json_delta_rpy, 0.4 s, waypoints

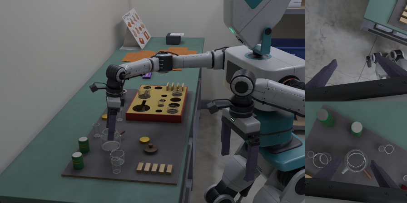R 648 -158 83, 17 -3 -99, -15 -99 0, 96. L 366 369 189, 0 0 -100, 0 -100 0, 128. Base. Camera 863 1138 802, -27 -87 -41, -95 31 -3

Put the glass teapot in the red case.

{"right": {"position": {"x": 0.2, "y": -0.8, "z": -22.5}, "rotation": {"roll": 0.0, "pitch": -0.1, "yaw": 0.1}}, "left": {"position": {"x": -0.4, "y": -0.2, "z": 0.3}}, "base": {"forward": -0.2, "left": 0.0, "turn_left": 0.0}}
